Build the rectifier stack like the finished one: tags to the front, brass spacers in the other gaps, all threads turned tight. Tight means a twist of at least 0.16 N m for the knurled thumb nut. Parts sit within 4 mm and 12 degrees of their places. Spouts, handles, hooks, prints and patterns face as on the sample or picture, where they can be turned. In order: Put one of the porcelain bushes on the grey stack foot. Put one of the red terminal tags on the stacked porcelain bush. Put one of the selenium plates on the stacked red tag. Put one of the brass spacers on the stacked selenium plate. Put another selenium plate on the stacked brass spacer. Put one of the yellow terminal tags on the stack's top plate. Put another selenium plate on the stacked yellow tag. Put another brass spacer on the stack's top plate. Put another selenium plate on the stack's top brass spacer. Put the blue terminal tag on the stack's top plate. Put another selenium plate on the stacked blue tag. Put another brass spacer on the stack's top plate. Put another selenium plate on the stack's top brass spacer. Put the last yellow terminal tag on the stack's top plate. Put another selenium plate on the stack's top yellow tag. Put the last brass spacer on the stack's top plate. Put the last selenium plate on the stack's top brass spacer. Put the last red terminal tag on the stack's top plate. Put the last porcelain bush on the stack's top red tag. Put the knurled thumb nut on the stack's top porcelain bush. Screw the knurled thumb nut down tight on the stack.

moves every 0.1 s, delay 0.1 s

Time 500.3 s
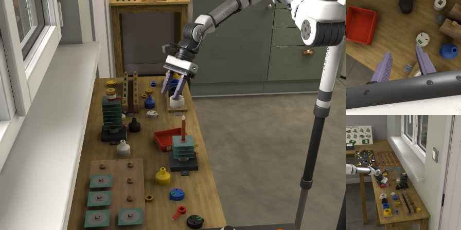C529 R494667583464584460425500566046e590588649

R486505554501482500500
R486505554501483500495
R485505554501483500500
R485505554502483500500
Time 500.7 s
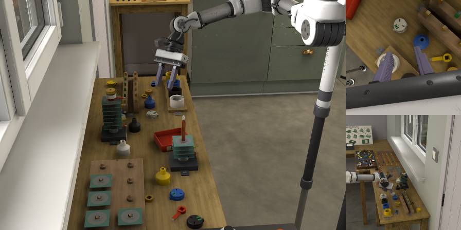C529 R489668604475585453412500547041e591601650

R486506555502483500500
R485506555502483500493
R485507554502483500500
R485507552502484500500
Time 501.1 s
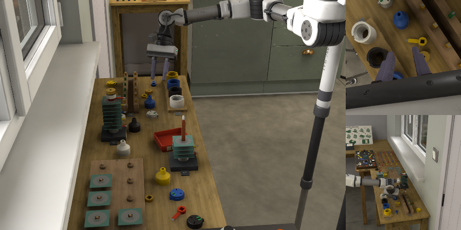C529 R483670626487585449403500525034e580607647

R488511544502485500500
R491516534502487500500
R495517520502490500500
R498514509502494500500
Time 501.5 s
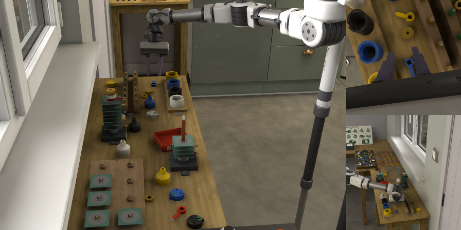C529 R479675643498586449400500504034e562611637

R500509503502497500500
hold
hold
hold
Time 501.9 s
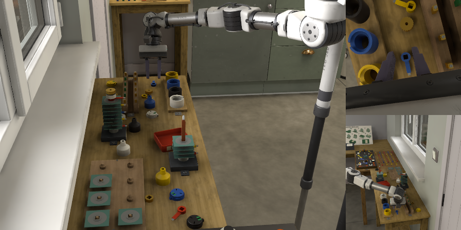C529 R479679646501587450400500498034e557613633

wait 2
R499500501
hold
R499500500
hold
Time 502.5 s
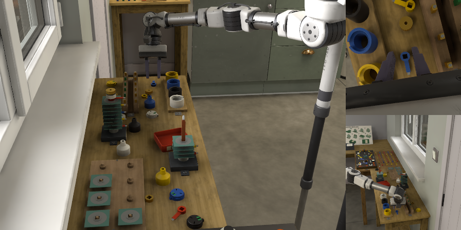C529 R478679646501587450400500498034e557613633

hold
R500503501
R500507501
R500513501
R500516500
